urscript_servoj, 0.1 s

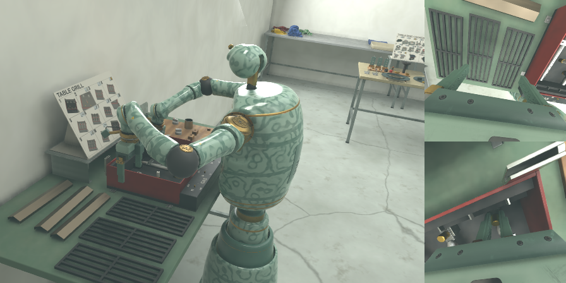R joints 93 25 -105 87 99 -83 101, 547 -120 58, 18 -3 -98, -17 -99 0, 17. L joints 119 83 -101 119 138 -120 78, 382 399 236, -1 0 -100, 0 -100 0, 110. Torso joints 307. Base. Camera -195 1462 925, 24 -88 -42, -95 -31 10
servoj([1.6251, 0.4335, -1.8365, 1.5258, 1.7313, -1.4430, 1.7550]) # right
rq_move(216) # right
servoj([2.0728, 1.4403, -1.7573, 2.0848, 2.4127, -2.1005, 1.3658]) # left
rq_move(0) # left
set_torso([0.307])
set_base([0.000, 0.000, 0.0000])

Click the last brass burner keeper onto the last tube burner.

servoj([1.6350, 0.4371, -1.8332, 1.5342, 1.7347, -1.4477, 1.7615]) # right
rq_move(254) # right
servoj([2.0746, 1.4414, -1.7565, 2.0853, 2.4152, -2.1029, 1.3668]) # left
set_base([0.000, 0.000, 0.0004])
